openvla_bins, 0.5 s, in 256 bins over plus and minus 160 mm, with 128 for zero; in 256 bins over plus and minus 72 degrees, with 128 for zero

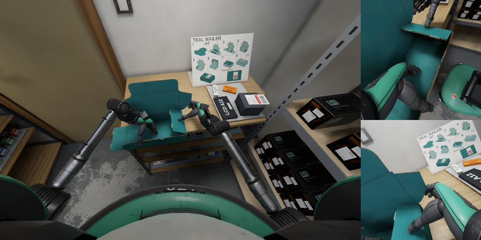R 20 -47 640, -80 6 60, 34 -77 54, 95, tips 16 -9 124, 21 103 125, 4 101 125, -12 99 122, -28 99 105. L -157 88 610, 2 90 44, -46 40 -79, 96, tips 16 8 123, 21 -105 124, 4 -106 125, -12 -107 121, -28 -104 102. Base. Head 0 53. Camera 1410, 0 -59 -81

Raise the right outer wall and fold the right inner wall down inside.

126 133 135 138 135 130 252 127 129 128 128 128 128 128 128 128 128 128 128 128 128 128 128 128 128 128 128 128 255 128 128 128 128 128 128 128 128 128 128 128 128 128 128 128 128 128 128 128 128
